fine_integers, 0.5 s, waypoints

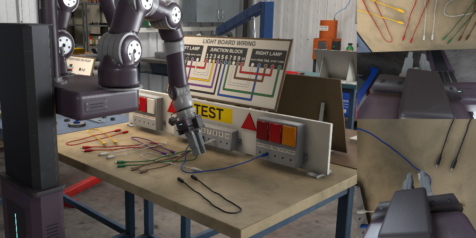R 377 -210 74, 6 -40 -92, -99 -15 0, 21. L 304 209 266, -18 4 -98, -25 -97 0, 21. Base. Camera -748 -1298 530, 67 71 -21, 73 -69 0
37681,-20984,7410,21486,-18526,4543,2088,30429,20932,26586,-30842,3983,2835,2090,0,0,0

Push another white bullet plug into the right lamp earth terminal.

36857,-19840,5290,21499,-18489,4548,2088,30324,20976,26607,-30846,3985,2844,2090,2,-2,-1
